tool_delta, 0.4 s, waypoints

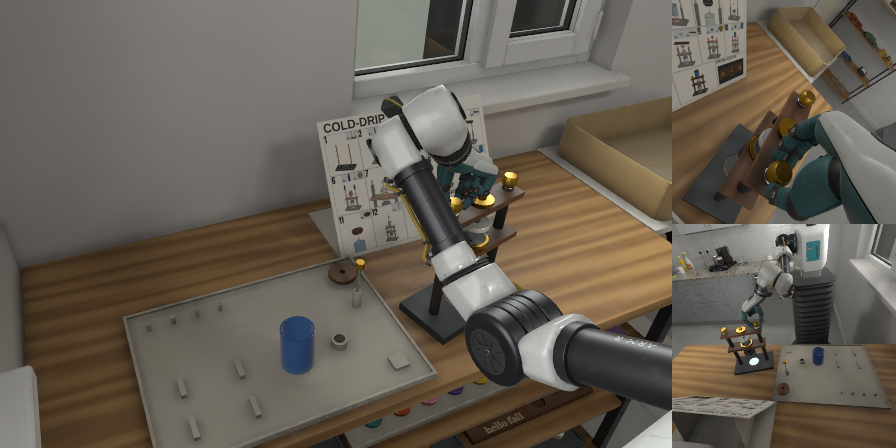R 219 548 806, 0 100 0, 76 0 65, 21, tips 15 28 124, 24 64 125, 6 64 125, -10 42 56, -22 42 51. Base. Camera 825, 2 60 80, 100 -4 0

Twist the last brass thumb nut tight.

R499500500501499415512t500494500i500507500m500507500r500499503l500499503 B500500500
